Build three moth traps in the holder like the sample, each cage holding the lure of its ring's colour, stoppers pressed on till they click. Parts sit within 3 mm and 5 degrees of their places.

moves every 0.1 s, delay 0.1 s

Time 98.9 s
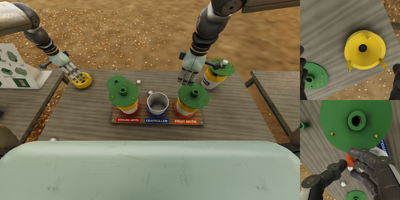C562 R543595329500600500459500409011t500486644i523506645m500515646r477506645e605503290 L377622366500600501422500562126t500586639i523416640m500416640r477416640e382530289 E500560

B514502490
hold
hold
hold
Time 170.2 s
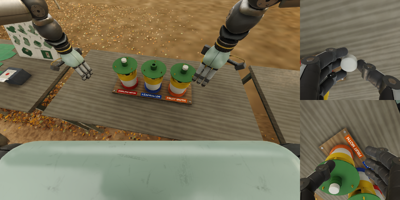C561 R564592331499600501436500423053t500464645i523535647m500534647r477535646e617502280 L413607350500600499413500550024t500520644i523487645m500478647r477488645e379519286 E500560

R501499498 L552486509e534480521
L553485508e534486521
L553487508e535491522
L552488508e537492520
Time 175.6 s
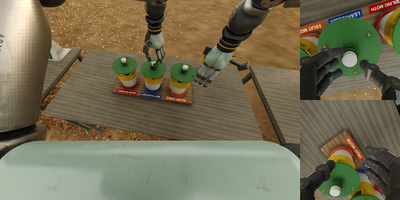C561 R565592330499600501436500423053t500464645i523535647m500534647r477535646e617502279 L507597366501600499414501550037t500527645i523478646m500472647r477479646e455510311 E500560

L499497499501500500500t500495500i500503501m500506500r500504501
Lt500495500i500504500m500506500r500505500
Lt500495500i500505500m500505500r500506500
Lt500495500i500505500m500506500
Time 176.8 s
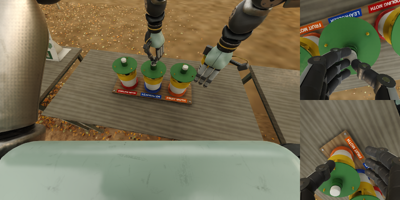C561 R565592330499600501436500423053t500464645i523535647m500534647r477535646e617502278 L507595366501600501414500550000t500511645i523494647m500494647r477496647e454509310 E500560

L499505499499500501500t500499499m500502499r500501499
L499506499t500496498i500503499m500505498r500502499
L499506499500500500500m500504498
L498508499t500493498i500503499m500505499r500502499
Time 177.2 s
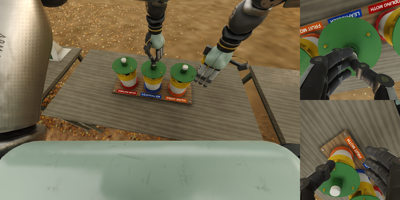C561 R565592330499600501436500423053t500464645i523535647m500534647r477535646e617502279 L507597366500600500414500550000t500509645i523496646m500495647r477497646e456510311 E500560

L498510499t500490496i500504498m500506498r500504498
L498513499
L498514499
L498514499m500507498
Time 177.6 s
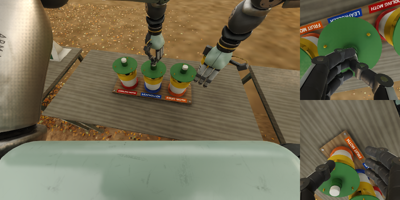C561 R565592330499600501436500423053t500464645i523535647m500534647r477535646e617502280 L507598367500600501413500550000t500507644i523500645m500494646r477500645e455511312 E500560

hold
L499510499
R499499501 L499506499
L499502499
L498498499t500493497
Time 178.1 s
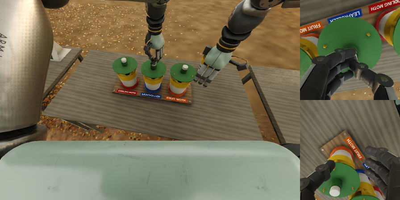C561 R565592330499600501436500423053t500464645i523535647m500534647r477535646e617502280 L507597367500600500414500550000t500507644i523501644m500494646r477501644e456511312 E500560

L498494499
L499492498
L499493498
hold
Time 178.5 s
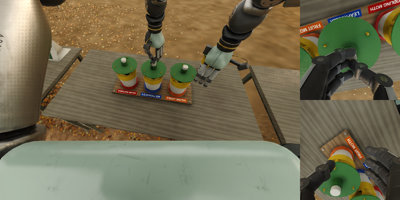C561 R565591330499600500436500423053t500464645i523535647m500534647r477535646e617502278 L507596366500600500414500550000t500506644i523501644m500493647r477501644e455510310 E500560

hold
hold
Lt500496498i500499501m500507498r500499501
Lt500499500i500497502m500505499r500497502
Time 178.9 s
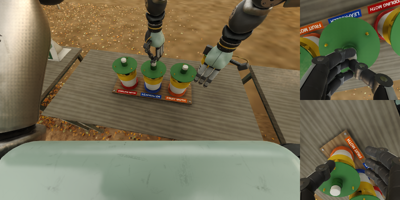C561 R565591330499600501436500423053t500464645i523535647m500534647r477535646e617502278 L507595366500600500414500550000t500506644i523501644m500493647r477501644e456509310 E500560

L498496497t500501500m500504499
L497489496i500498501
L493484490t500501499i500497500m500501498r500496500
L485483481t500509500i500487501m500491500r500487501
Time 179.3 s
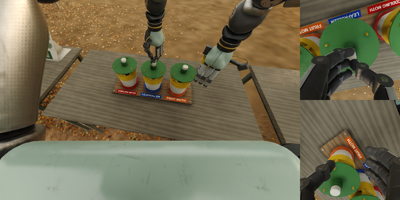C561 R565592330499600501436500423053t500464645i523535647m500534647r477535646e617502278 L506593366500600500414500550000t500508645i523498646m500494648r477499646e455508310 E500560

L477484472t500519501i500479501m500484500r500479501e466481491
L471487464t500521501i500476501m500478500r500478501
L471490464500500500500i500483500r500482500
L475492469
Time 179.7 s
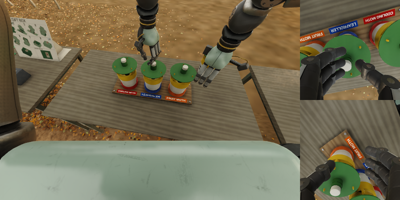C561 R565592330499600501436500423053t500464645i523535647m500534647r477535646e617502279 L498587355500600500414500550024t500522645i523481647m500481647r477481647e440501306 E500560

L482495477
L489497485m500499500r500498500e487494493
L494498491e495494494
L497498495500500500500
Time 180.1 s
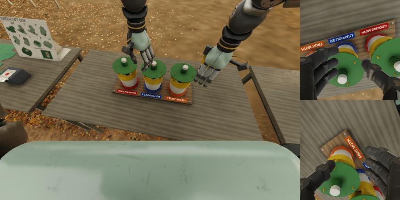C561 R565592330499600501436500423053t500464645i523535647m500534647r477535646e618502279 L490585345500600501414500550042t500531645i523472647m500471647r477471647e429497302 E500560

hold
hold
hold
L499500499
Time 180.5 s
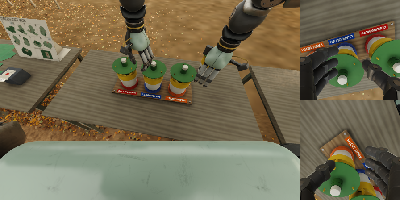C561 R565592330499600501436500423053t500464645i523535647m500534647r477535646e617502279 L489584344500600501414500550042t500531645i523471647m500471647r477471647e428497301 E500560

hold
L499500499
hold
hold
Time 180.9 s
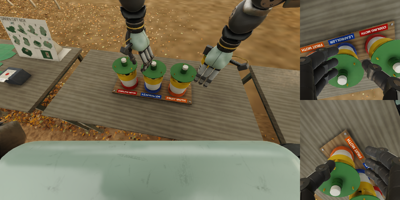C561 R565592330499600501436500423053t500464645i523535647m500534647r477535646e617502279 L489584344500600501414500550042t500531645i523471647m500471647r477471647e428497301 E500560

hold
hold
hold
hold
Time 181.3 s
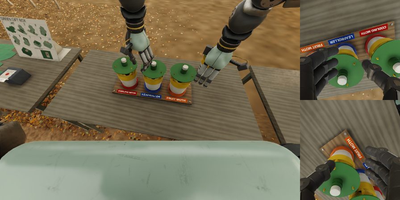C561 R565592330499600501436500423053t500464645i523535647m500534647r477535646e617502279 L489584344500600501414500550042t500531645i523471647m500471647r477471647e428497301 E500560

done
